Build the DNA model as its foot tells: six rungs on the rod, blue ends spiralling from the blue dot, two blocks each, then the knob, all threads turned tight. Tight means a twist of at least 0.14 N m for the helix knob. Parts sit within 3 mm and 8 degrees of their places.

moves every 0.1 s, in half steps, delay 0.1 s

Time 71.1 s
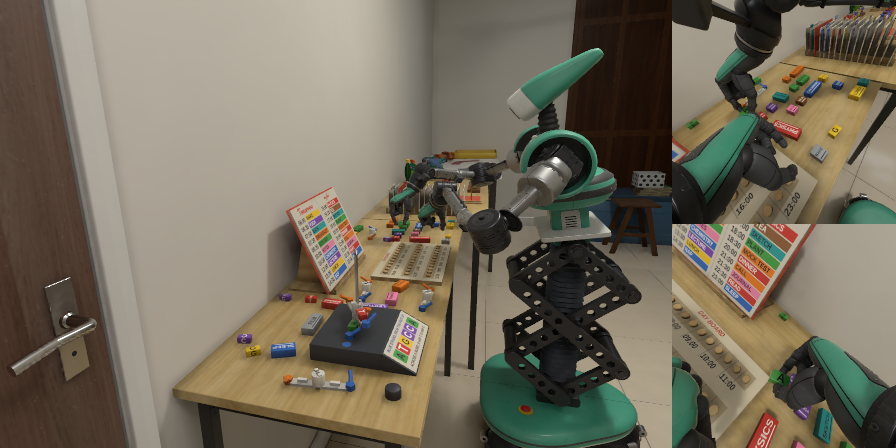C515 R560607659500599483400500501005t515533624i515561625m507545563r490543556l478542551e655572714 L593608642535590526561500421017t515476624i515430625m506457574r490460566l478461559e598581526

hold
hold
B502505506
B504515516
B507528528
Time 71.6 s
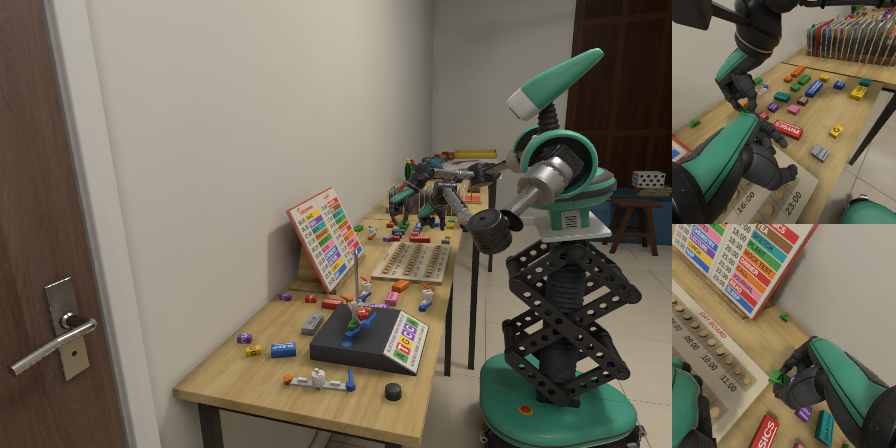C515 R559607657500598483400500500005t515533624i515561625m507545563r490543556l478542551e654572714 L592608641534590527562500422017t515476624i515430625m506457574r490460566l478461559e598581525

B509539538
B511547547
L498498493 B512554554
B513559559
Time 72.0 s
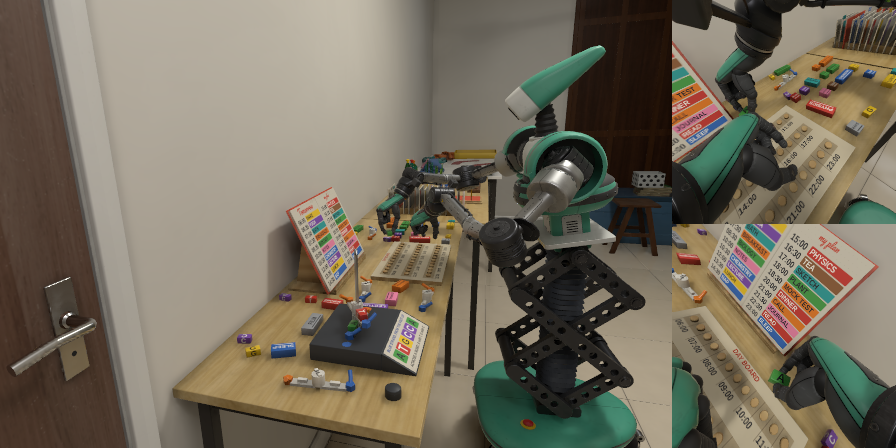C515 R543607625502599483401500487005t515533624i515561625m507545563r490543556l478542551e634572696 L578608612530590531572500430017t515476624i515430625m506457574r490460566l478461559e599581502

B513562562
B513563564
B513563563
B512559560
